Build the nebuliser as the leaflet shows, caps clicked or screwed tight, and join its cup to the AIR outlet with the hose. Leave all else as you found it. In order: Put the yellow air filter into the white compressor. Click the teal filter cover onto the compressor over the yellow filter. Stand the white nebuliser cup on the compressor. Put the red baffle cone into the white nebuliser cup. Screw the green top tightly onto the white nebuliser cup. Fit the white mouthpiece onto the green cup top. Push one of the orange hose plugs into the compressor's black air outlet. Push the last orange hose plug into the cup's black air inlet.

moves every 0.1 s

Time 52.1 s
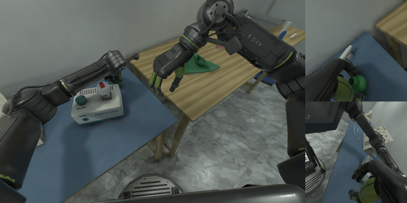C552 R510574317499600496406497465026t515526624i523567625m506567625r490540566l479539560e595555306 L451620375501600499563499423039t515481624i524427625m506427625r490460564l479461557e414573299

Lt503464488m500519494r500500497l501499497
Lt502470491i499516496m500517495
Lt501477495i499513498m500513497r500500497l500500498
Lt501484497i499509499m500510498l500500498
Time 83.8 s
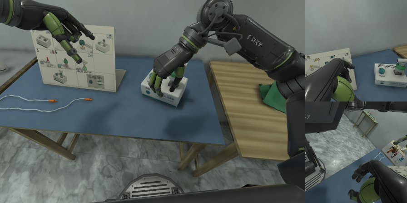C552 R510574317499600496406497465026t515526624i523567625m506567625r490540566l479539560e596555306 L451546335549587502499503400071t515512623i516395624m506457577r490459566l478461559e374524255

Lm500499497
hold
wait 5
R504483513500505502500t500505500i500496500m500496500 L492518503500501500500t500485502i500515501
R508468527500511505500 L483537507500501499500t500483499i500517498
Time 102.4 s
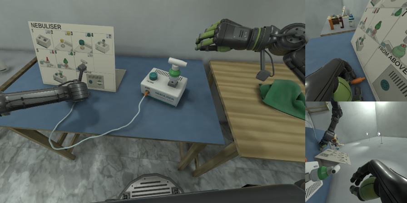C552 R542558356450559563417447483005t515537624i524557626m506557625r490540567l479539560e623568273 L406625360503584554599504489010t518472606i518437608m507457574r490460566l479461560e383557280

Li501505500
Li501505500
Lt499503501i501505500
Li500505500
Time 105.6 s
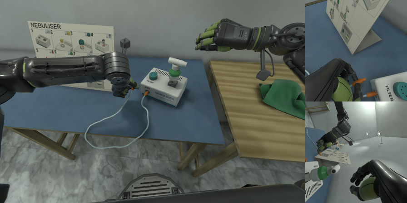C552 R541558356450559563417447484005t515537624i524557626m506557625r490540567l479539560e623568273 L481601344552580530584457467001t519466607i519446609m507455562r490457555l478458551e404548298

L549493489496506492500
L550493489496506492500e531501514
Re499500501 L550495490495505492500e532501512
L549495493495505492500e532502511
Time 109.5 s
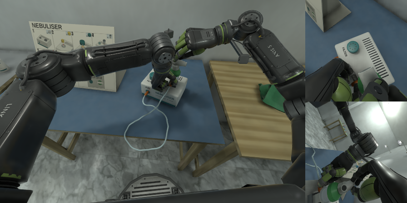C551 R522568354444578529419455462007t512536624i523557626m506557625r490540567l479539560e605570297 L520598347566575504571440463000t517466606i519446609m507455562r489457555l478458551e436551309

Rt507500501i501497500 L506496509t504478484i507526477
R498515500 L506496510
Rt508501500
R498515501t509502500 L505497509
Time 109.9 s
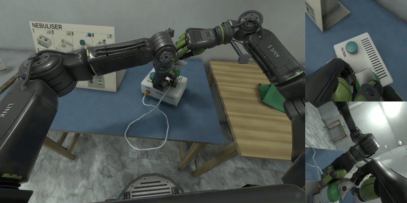C551 R522568354444578529419456462007t511535625i524557626m506557625r490540567l479539560e605570297 L521598348566575504571440463000t517465606i518445609m507455562r489457555l478458551e437551309

R499512501 L502498504
R499509501t511502500i499497499 L499498501
R499505501i499496498m500499500 L498499500
R499501500t511501500 L498499499
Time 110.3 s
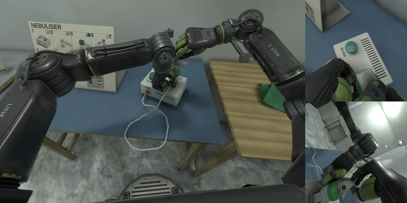C552 R523568354444578528419456462007t513536624i525559626m506557625r490540567l479539560e605569297 L520598348567575505570440463000t518465607i519446609m507455562r489457555l478458551e435551309

R498501500t510501500i499494498 L498499499
Ri498494498
Rt509502499i498494498
hold
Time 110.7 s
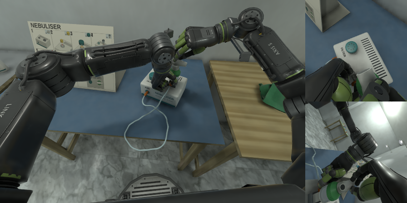C552 R522567354445579527419456462007t515536625i525559626m506557625r490540567l479539560e604569297 L520598347567574505570440462000t518465607i519446609m507455562r489457555l478458551e435551308

R499500499t509497499i498499498m500506500 Lt502481489i505521484
R499490499t508496500i498500498 Lt501494497i502508496
R499478499t507495500i498501499 L498499499t500501500i500499500
R499466498i500503501 Lt500503500i499497500
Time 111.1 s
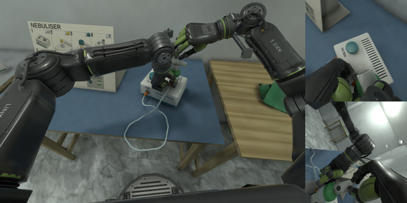C552 R522565354445579527418456462012t522533624i523558624m506562625r490540567l479539560e604567298 L520598347566575505570440462001t518466607i519446610m507455562r489457555l478458551e434551308

R499460498t495499500i501504501 Lt500505500i499495500
R499462499t493500500i501503501 L499499498t499516499i498482498m500501505r500502504l501502503
R498468499t493500500 L498497497t498517500i498483498m500502507r500501503l500501503
R498481498 L491488495t498513499i498489498m500501508r500502507l500501504e493491499
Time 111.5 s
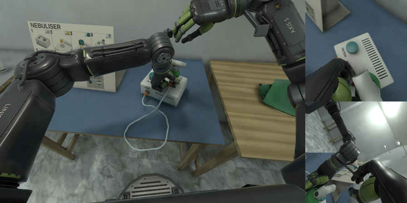C552 R522548354445579527418457462017t517531624i523562625m506562625r490540567l479539560e601559301 L519598346567575505570440463021t517480607i517430608m507456567r490459558l478459553e434551308

R499492498 L484478491t499500499i499496499m499500506r500501504
L481470482t500496500m499500505l502502504
L482468474t501495500i500501500r500500502
L486470470i500501500l501501503
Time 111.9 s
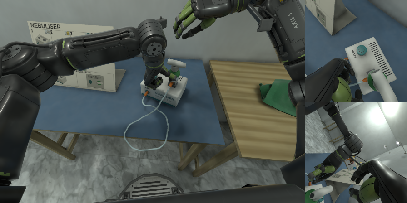C552 R522547354445579527418457462017t515531624i523562625m506562625r490540567l479539560e601558301 L512587340567574505570440463023t516480607i517427607m506457574r490460563l479461557e426544306

L490476472r500500502
L494486483r500500502
Lr500500502l500500501
hold
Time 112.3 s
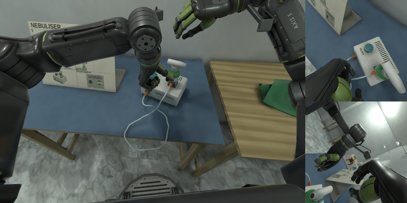C552 R522547354445579527418457462017t515531624i523562625m506562625r490540567l479539560e601558301 L510580333566575505570440463021t517478607i517428607m506457574r490460565l479461559e423541305

hold
hold
hold
R498498498
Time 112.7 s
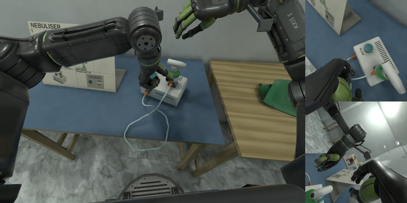C552 R522547354445579527418456462017t515531624i523562625m506562625r490540567l479539560e601558301 L510580333566575504570440463021t517478607i517428607m506457574r490460566l478461560e423541305

hold
hold
hold
hold
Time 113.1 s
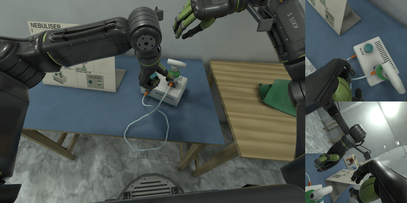C552 R522547354445579527418457462017t515531624i523562625m506562625r490540567l479539560e601558301 L510580333566575504570440463021t517478607i517428607m506457574r490460566l478461560e423541305

done
